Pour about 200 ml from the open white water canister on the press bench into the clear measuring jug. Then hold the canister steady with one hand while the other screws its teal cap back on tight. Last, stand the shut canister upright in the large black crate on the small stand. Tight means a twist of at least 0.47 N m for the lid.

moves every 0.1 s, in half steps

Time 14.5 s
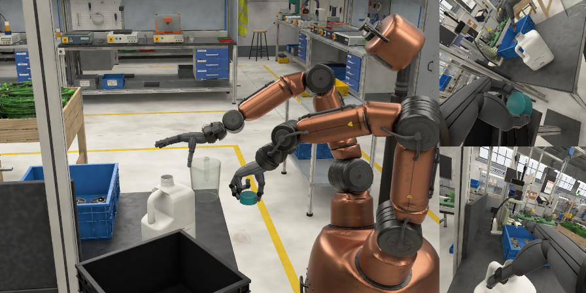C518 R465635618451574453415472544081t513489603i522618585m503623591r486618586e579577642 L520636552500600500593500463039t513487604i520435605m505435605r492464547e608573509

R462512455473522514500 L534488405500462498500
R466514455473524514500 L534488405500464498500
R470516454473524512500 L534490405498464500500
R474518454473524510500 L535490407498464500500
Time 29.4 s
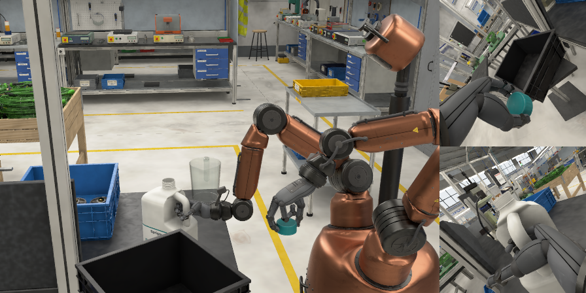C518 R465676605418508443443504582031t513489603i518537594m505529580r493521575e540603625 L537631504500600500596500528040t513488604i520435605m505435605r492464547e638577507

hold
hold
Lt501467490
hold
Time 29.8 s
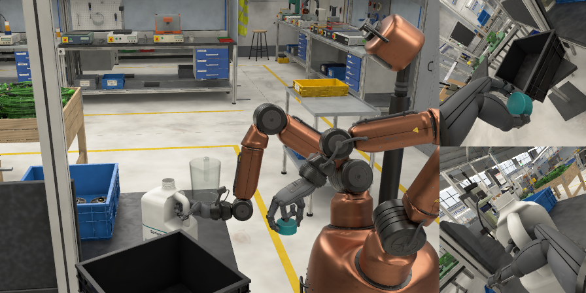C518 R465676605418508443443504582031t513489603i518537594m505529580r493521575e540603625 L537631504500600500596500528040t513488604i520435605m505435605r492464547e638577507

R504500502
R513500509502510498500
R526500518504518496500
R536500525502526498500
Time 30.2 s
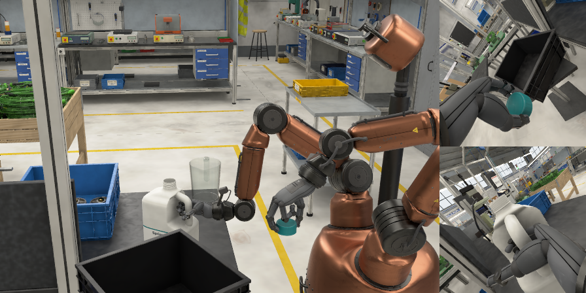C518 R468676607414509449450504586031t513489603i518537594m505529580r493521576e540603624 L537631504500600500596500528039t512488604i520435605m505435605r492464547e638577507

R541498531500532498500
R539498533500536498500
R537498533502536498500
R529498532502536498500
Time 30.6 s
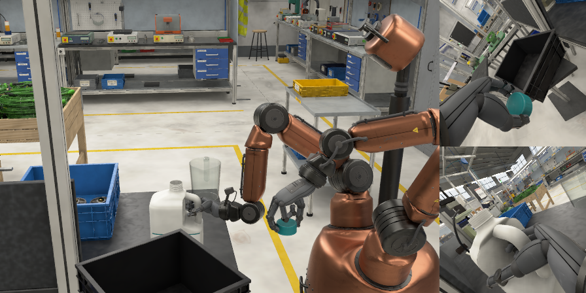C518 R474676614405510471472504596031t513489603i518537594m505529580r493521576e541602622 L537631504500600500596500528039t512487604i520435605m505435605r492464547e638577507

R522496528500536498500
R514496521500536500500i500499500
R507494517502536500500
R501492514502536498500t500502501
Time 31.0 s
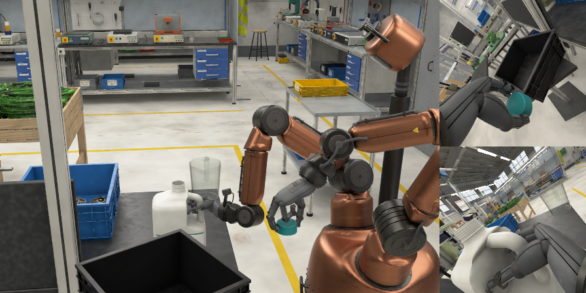C518 R475675618401509495496504600036t511484601i518536594m505529581r493521577e540603618 L537631504500600500596500528039t512488604i520435605m505435605r492464547e638577507

R495492514500536498500t502507502
R493492513500534498500t503510503
R493492513500530498500
R497494510500522498500t500509503 Lt504467490
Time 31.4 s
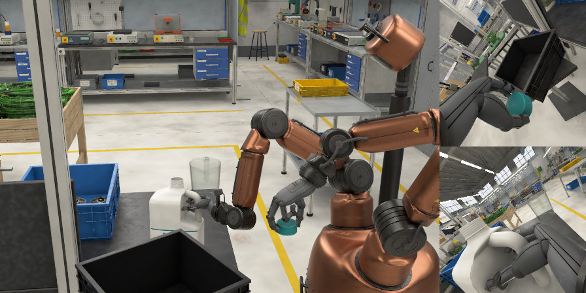C518 R474674620401509514515504599034t514486602i518536594m505529581r493521577e539605615 L537631504500600500596500528039t512488604i520435605m505435605r492464547e638577507

R499496508500516498500t499507503
hold
hold
R499500508
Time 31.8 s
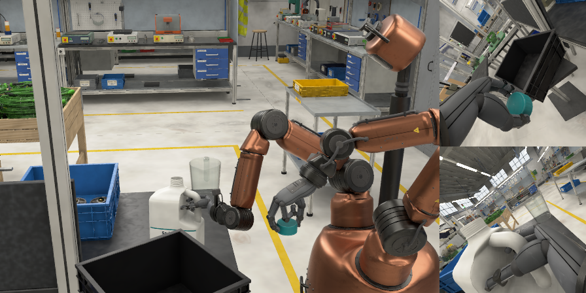C518 R474673620402509520520505598033t514486602i518536594m505529581r493521577e538605614 L537631504500600500596500528040t513488604i520435605m505435605r492464547e638577507

hold
R499500508
R497500506502500498500
R494500502502496498500r500500498
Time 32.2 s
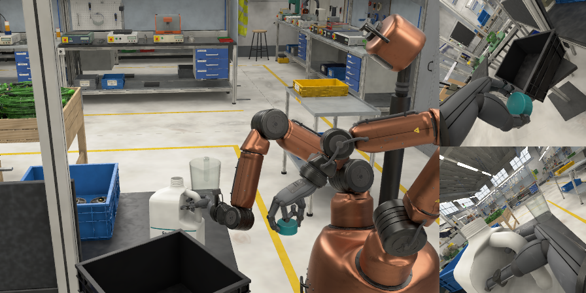C518 R474673619402509518518505598034t514486602i518536594m505529581r493520576e538605614 L537631503500600500596500528040t513488604i520435605m505435605r492464547e638577507

R492500499502490498500
R490502495502484500500
R489502493502482500500i499498499
R491500491502482498500t501506502i499497497
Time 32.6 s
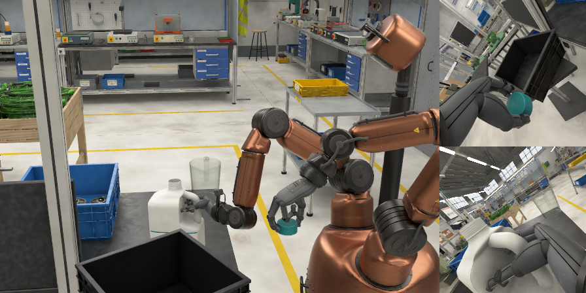C518 R472673616401509505506504600032t512487602i517534593m505529581r493520575e539604615 L538631504500600500596500528040t513488604i520435605m505435605r492464547e638577507

R487500489502480498500i499498498
R487500489502480500500t504505502
R487500491500482500500
R487500489500480500500t503503501i500499500
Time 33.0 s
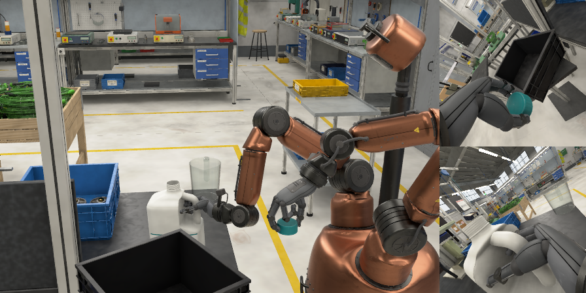C518 R471674613401510491491503600027t514491604i516532590m505529581r493520574e540603616 L538631504500600500596500527040t513488604i520435605m505435605r492464547e638577507

R487500489500482500500
R489500491500488500500
R492500495
R494500498502498498500
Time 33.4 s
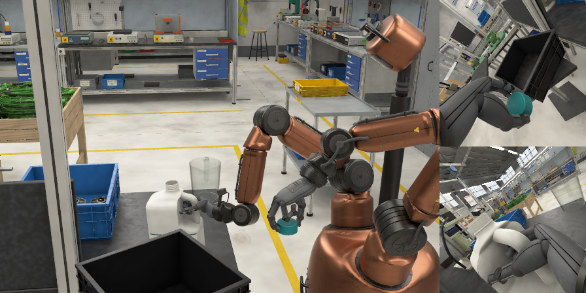C518 R470673611402509483484503599025t515492604i515529589m505529581r493520574e540603617 L538631504500600500596500528040t513488604i520435605m505435605r492464547e638577507

hold
hold
R498500500
hold
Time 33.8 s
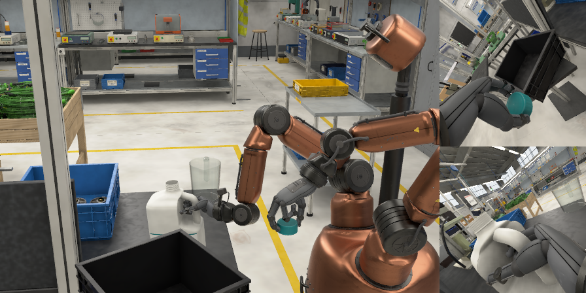C518 R470673611402510483483503599025t515492604i515529589m505529581r493520574e540602617 L538631504500600500596500528040t513488604i520435605m505435605r492464547e638577507

hold
hold
hold
hold
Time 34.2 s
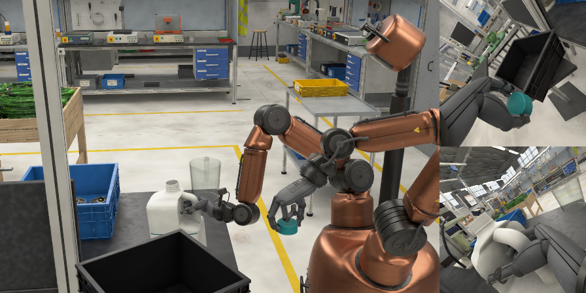C518 R470673611402510483483503599025t515492604i515529589m505529581r493520574e540602617 L538631504500600500596500528040t513488604i520435605m505435605r492464547e638577507

hold
hold
hold
R492502497498498500500
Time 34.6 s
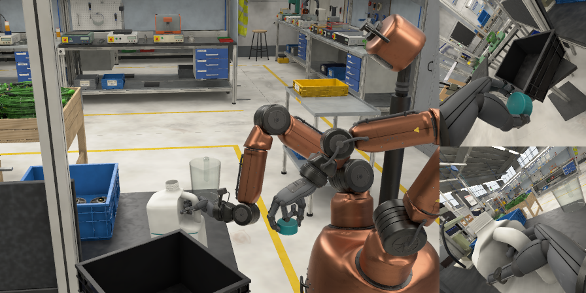C518 R470673611402510483483503599025t515492604i515529589m505529581r493520574e540602617 L538631504500600500596500528040t513488604i520435605m505435605r492464547e638577507

R487504493498496500500
hold
R492502497
hold
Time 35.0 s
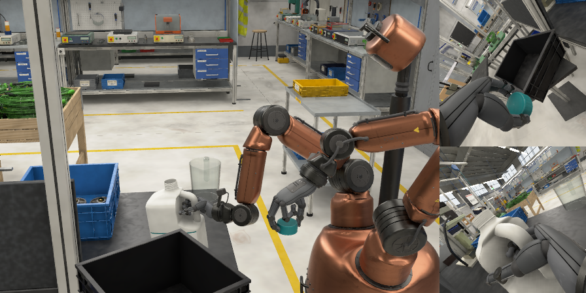C518 R469673610402510481482504598025t515492604i515529589m505529581r493520574e540603617 L538631504500600500596500528040t513488604i520435605m505435605r492464547e638577507

hold
hold
hold
hold
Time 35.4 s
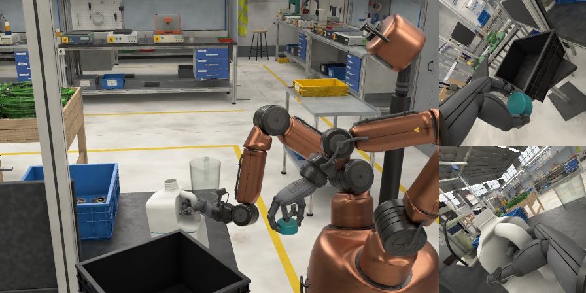C518 R469673610402510481482504598025t515492604i515529589m505529581r493520574e540603617 L538631504500600500596500528040t513488604i520435605m505435605r492464547e638577507

Rm499500500
Rt510490496i500497495m499495491r500500496
Rt509484493r500499495
Rt509485493m500496492r500499495
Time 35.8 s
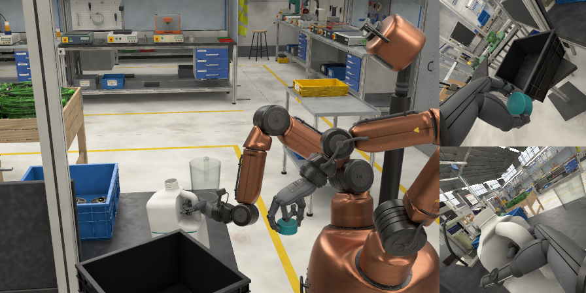C518 R469674610402510481482504598029t521484601i515527585m504525574r493520571e540603617 L538631504500600500596500528040t513488604i520435605m505435605r492464547e638577507

Rt508491495i501499498r500500495
Rt509496497i501499498r500501496
Rt510499498i501499498r500501496
Rt512499497r500501496
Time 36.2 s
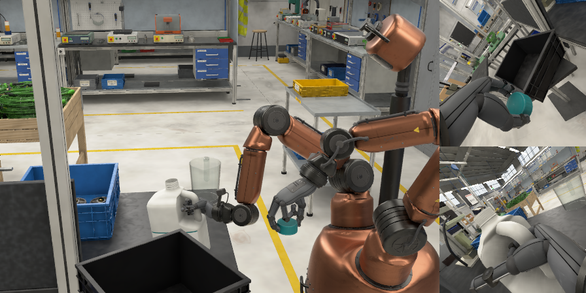C518 R469674610402510482482504598035t531477597i516525582m504524571r493520566e540603617 L538631504500600500596500528040t513488604i520435605m505435605r492464547e638577507

Rt513499496r500501496
Rt512499496r500501496
Rt513500495r500502497
Rt513500494r500502497
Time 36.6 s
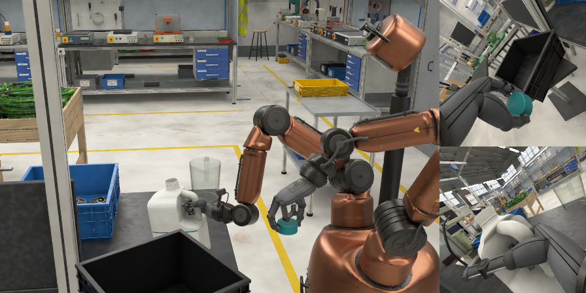C518 R469674610402510482482504598033t549478593i516525582m504524571r493522560e540603617 L538631504500600500596500528040t513488604i520435605m505435605r492464547e638577507

R494500500t513499493r500502497
Rt512500493r500502497
Rt511500493r500502497
Rt511500491r500502497
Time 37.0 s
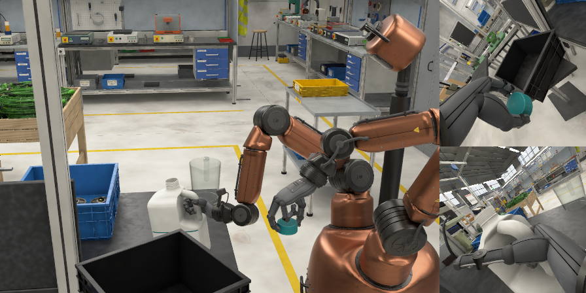C518 R469674610402510482482504598031t564481585i516525582m504524571r493525557e540603617 L538631504500600500596500528040t513488604i520435605m505435605r492464547e638577507

Rt511500491r499502497
Rt510500491r499502497
Rt507501494r499502497
Rt509502491r499502497
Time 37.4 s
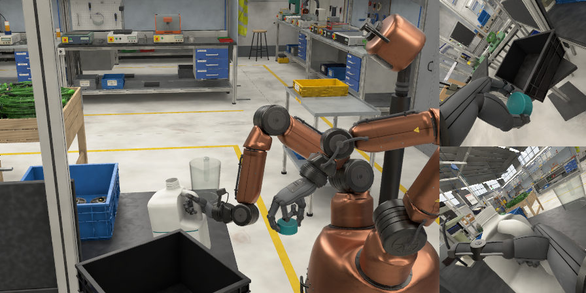C518 R469674610402510482482504598029t575482576i516525582m504524571r492527554e540603617 L538631504500600500596500528040t513488604i520435605m505435605r492464547e638577507

R494498498t509502490r500502497
R494494498t508503491r500502497
R494490498498498498500t507503493r501502497
R496484500498498496500t506503494r501502497
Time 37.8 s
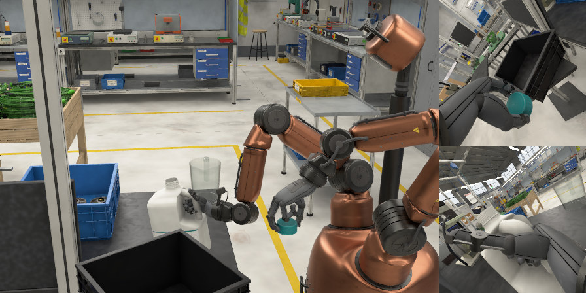C518 R469673610402511481481505598024t585487567i516525582m504523571r492528553e541602618 L537631504500600500596500528040t513488604i520435605m505435605r492464547e638577507

R496478500500498496500
R498476498500498496500t506501489r500503497
R502472498499498492500t507501486i500500499m500500499r499502497
R504466502499498486500t506501487i501499498
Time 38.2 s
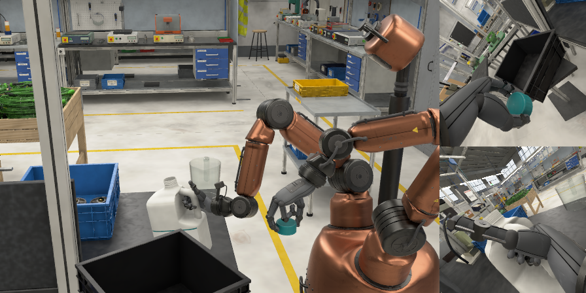C518 R468670610403514479480507598021t593491556i516525582m504524571r492528553e543598620 L537631504500600500596500528040t513488604i520435605m505435605r492464547e638577507

R504456506498496478500t505503490
R507446507498496472500t504504491
R511444507500494470500t504504491r502502496
R512446505500494476500t504504490
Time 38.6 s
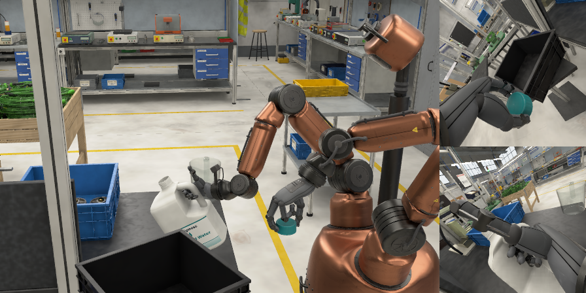C518 R469662612408530475478514597017t598495544i518527582m504524570r492527551e553589626 L537631504500600500596500528040t513488604i520435605m505435605r492464547e638577507

R508458501501496484500
hold
R500488500
R504490502503500494500t503506489r500504500
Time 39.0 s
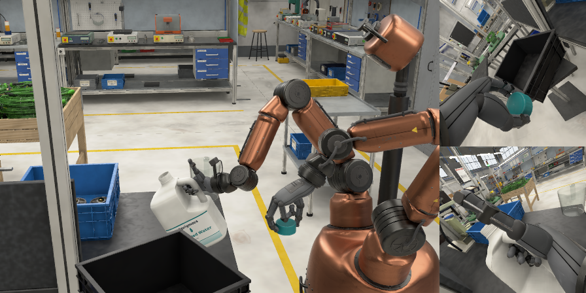C518 R469660611409532474478515596015t600498539i517526582m504524570r492527551e558585628 L537631504500600500596500528040t513488604i520435605m505435605r492464547e638577507

R506488502
R506486500503500494500r500505501
Rr500504501
R504492500503500494500
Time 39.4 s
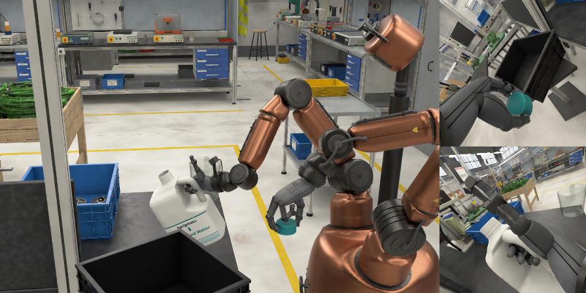C518 R469659611409533474478515596007t603506530i517526582m504524570r492529554e558585628 L537631504500600500596500528040t513488604i520435605m505435605r492464547e638577507

Rr501503497
hold
hold
hold
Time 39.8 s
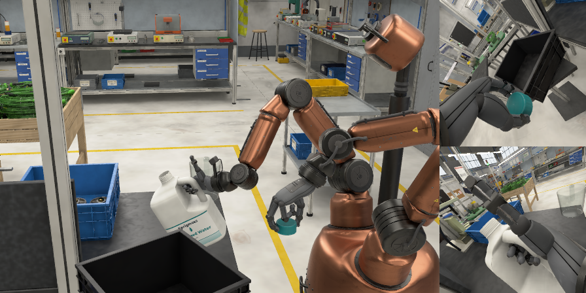C518 R469659612410534474478515596007t603505529i517527582m504524570r492529553e558585628 L537631504500600500596500528040t513488604i520435605m505435605r492464547e638577507

R506488500505500494500
R510488499
hold
hold
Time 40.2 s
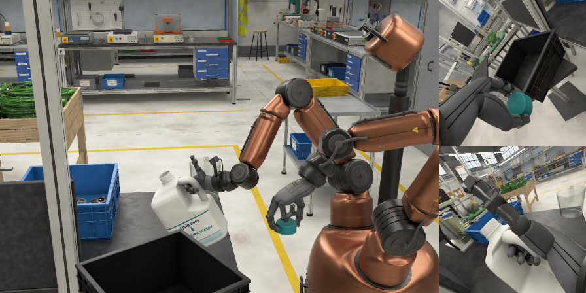C518 R470659611410535474478514596008t603505529i517527582m504524570r492529553e559585628 L537631504500600500596500528040t513488604i520435605m505435605r492464547e638577507

hold
R506488503
R508480505503500492500
R511464511503498490500
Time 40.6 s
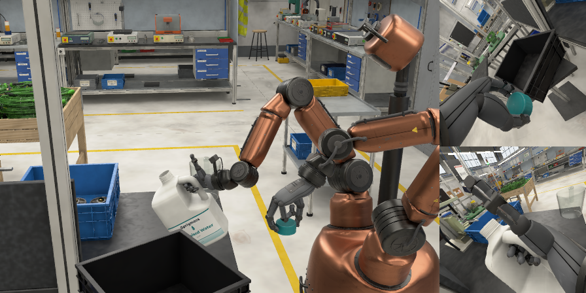C518 R470657612410536474478515596008t603505529i517527582m504524570r492529553e559584629 L537631504500600500596500528040t513488604i520435605m505435605r492464547e638577507

R513450517503496490500
R518436525503496486500
R523426530503494482500
R527418538503492482500
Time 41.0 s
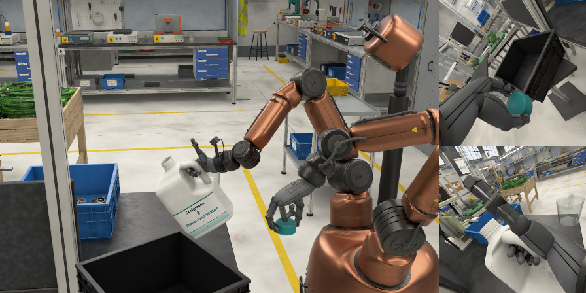C518 R473646617414542470475517595008t603504529i517527582m504524570r492529553e571579635 L537631504500600500596500528040t513488604i520435605m505435605r492464547e638577507

R530422548503492482500
R531432558504494480500
R533446564506492477500
R536468569503492484500r500501495
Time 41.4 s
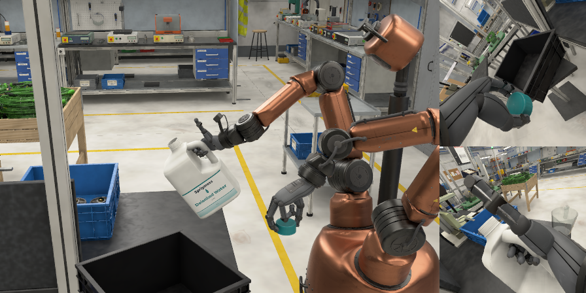C518 R478634629421551466472520594008t603504529i517526581m504524570r492529554e587575643 L537631504500600500596500528040t513488604i520435605m505435605r492464547e638577507

R540476577503492484500r500501493
R545470583506492479500
R543466583506492479500r502501493
R545474583506492479500i501499498
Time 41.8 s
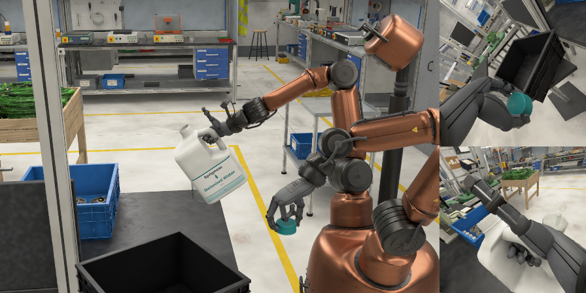C518 R486631647428558462469522592007t603504529i517524580m504524570r491528552e600574648 L537631504500600500596500528040t513488604i520435605m505435605r492464547e638577507

R545480583508492475500i501499498r503502494
R545478583510490475500i501499498r503502494
R545476581510490475500i501499498r503502495
R541478579508490477500
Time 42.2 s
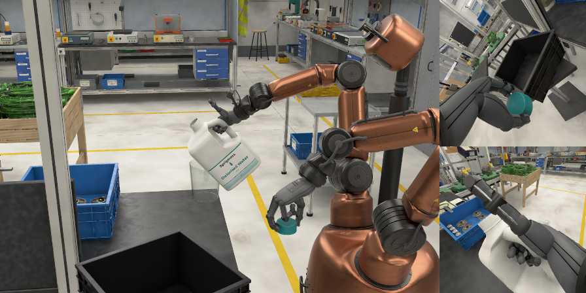C518 R495629665439568460466523591007t603504529i519524578m504524570r493527552e608575651 L537631504500600500596500527040t513488604i520435605m505435605r492464547e638577507

R536480577508490477500
R534484577508492477500
R535484579510492475500
R533486580512492475500
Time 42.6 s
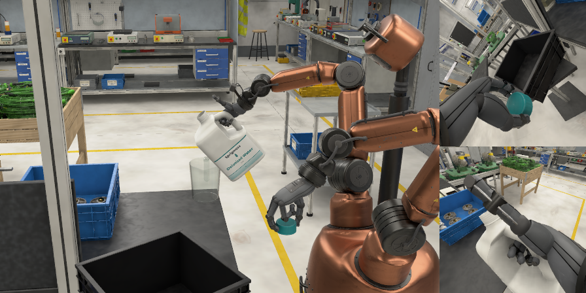C518 R502628682450576459464525590007t603504529i519524578m504524570r494527553e609577654 L537631504500600500596500528040t513488604i520435605m505435605r492464547e638577507

R526488576512492477500
R521492566510492481500
R517492557511494485500 L502500496
R516490551511496485500
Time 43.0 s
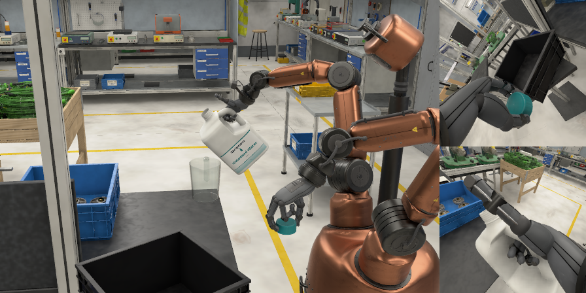C518 R506629695458581460462525589007t603504529i519524578m504524570r494527554e604577654 L537631504500600500596500527040t513488604i520435605m505435605r492464547e638577507

R516490549509496485500r498502497
R514490545509496485500i501500498r497502497
R512490545507496487500r497502497e495520537
R515490555511494485500i502499498r497501495e500528550
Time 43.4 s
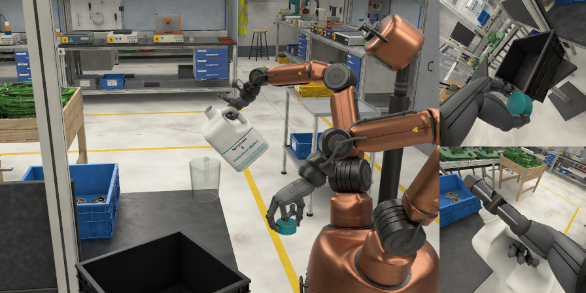C518 R509630706464585461461525589007t603504528i520524576m504524570r490528557e602579659 L537631504500600500596500527040t513488604i520435605m505435605r492464547e638577507

R519492567512492481500i501499498r499500494
R522492574514492481500i501499498e499550564
R524490576514494481500e497558564
R526490576514494481500e488554553
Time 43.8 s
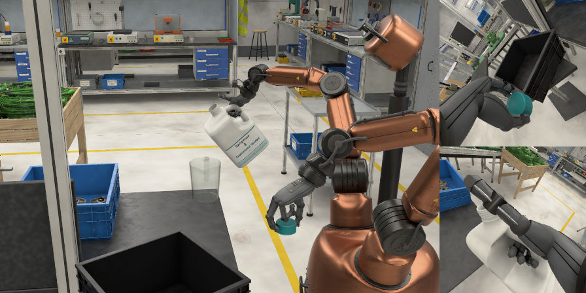C518 R514632723476590464459524588007t603504528i521522574m504524570r490528557e602591675 L537631504500600500596500528040t513488604i520435605m505435605r492464547e638577507

R522488570513494483500e477544538
R517488561512494481500e470534525
R512488545514494479500e465526511
R511488533516496479500i500501500e464516501
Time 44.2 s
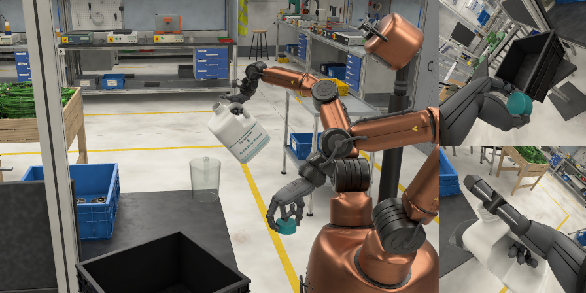C518 R517634736487594468458524587006t603504528i521521572m504524570r490528558e596600683 L537631504500600500596500528040t513488604i520435605m505435605r492464547e638576507

R510488521516498477500e467508493
R507486509518500474500e469500488
R502486498518500474500e473496484
R500488494518500474500e474496482
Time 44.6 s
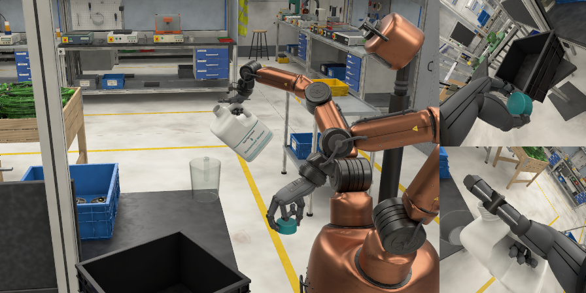C518 R518636738501597475461523589006t603504528i522521570m504524570r490528559e590602684 L537631504500600500596500528040t513488604i520435605m505435605r492464547e638576507

R500488496518500474500e474496482
R502488498518500476500e477498484
R504488498514500481500e483498485
R502486494511500487500e487498487
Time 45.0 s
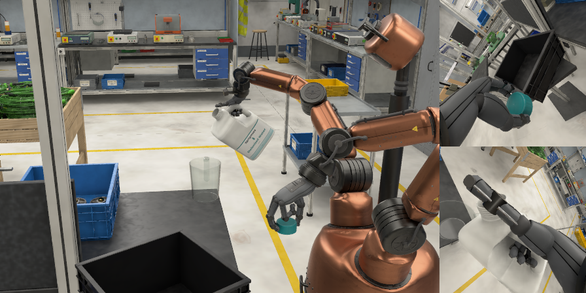C518 R518637739512598482463522591006t603504528i522520569m504524570r490528560e585602682 L537630504500600500596500528040t513488604i520435605m505435605r492464547e638576507

R500484494509500489500e491498489
R502484496509500491500e495498490
Re495496492
Re497496492
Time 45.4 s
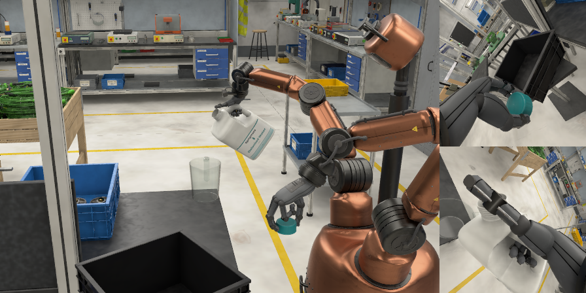C518 R519637739514598483464521591006t603504528i522521569m504524570r490528560e585602682 L537630504500600500596500528040t513488604i520435605m505435605r492464547e638576507

Re498496494
Re498496494
Re495496492
R504484498507500493500e497498490
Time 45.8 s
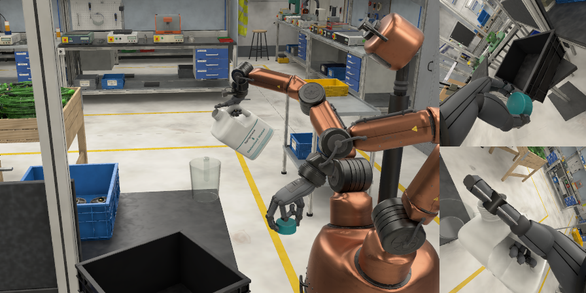C518 R518637739514598483464521591006t603504528i522521569m504524570r490528560e585602682 L537631504500600500596500528040t513488604i520435605m505435605r492464547e638576507

Re495498492
Re499494492
R502484496e499494492
Re497498492
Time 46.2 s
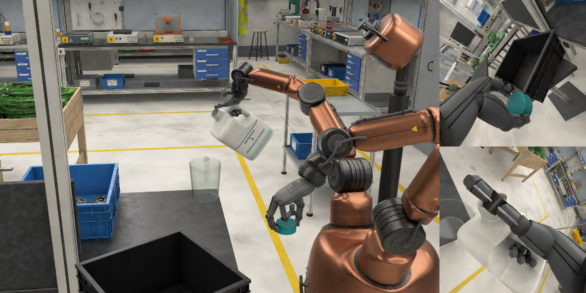C518 R518637739515598484464521591006t603504528i522521569m504524570r490528561e584602682 L537631504500600500596500528040t513488604i520435605m505435605r492464547e638576507

Re499494492
R502484494e499496490
Re497496492
Re497494492
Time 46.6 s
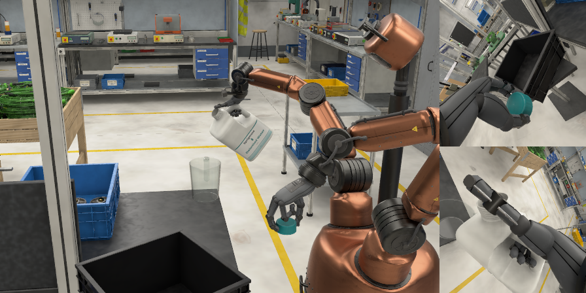C518 R518637739514598483463521591006t603504528i522520568m504524570r490529561e585602682 L537631504500600500596500528040t513488604i520435605m505435605r492464547e638576507

Re497494492
Re495496492
R500488494e497498490
R498494496507500493500e495502490
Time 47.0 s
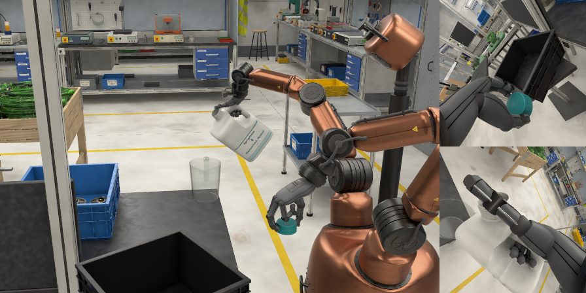C518 R518638739514598483464521591006t603504528i522520568m504524570r490529561e585602682 L537631504500600500596500528040t513488604i520435605m505435605r492464547e638576507

R500500500509500491500e493502493
R500506500509500489500e494504495
R498512498509500489500e492506497
R494514498509500489500e492506497
